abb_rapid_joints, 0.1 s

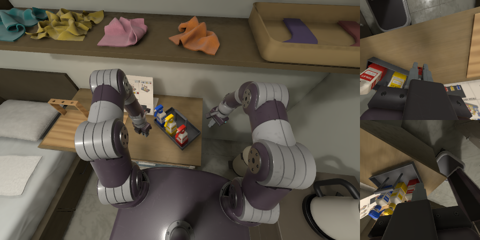R joints -1 21 50 75 24 36 31, 457 -128 221, -1 23 -97, -76 -63 -15, 0. L joints 13 28 43 96 -3 13 146, 383 267 161, 0 1 -100, 40 92 1, 13. Torso joints 837. Base. Camera 13 9 920, 55 6 -84, 11 -99 0
T_ROB_R: MoveAbsJ [-1.2,21.1,50.3,75.2,23.7,35.7,31.3], vmax, fine, tool0;
T_ROB_R: g_MoveTo 0.0;
T_ROB_L: MoveAbsJ [13.2,27.8,42.7,96.4,-2.7,13.2,145.9], vmax, fine, tool0;
T_ROB_L: g_MoveTo 13.5;
Set_torso [837.3];
Set_base [0.0,0.0,0.0];

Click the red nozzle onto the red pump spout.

T_ROB_R: MoveAbsJ [-6.2,28.0,46.3,70.1,27.4,37.3,43.0], vmax, fine, tool0;
T_ROB_R: g_MoveTo 0.2;
T_ROB_L: MoveAbsJ [4.6,21.6,42.0,101.7,-0.3,14.9,147.5], vmax, fine, tool0;
T_ROB_L: g_MoveTo 0.0;
Set_base [0.0,-0.1,0.0];
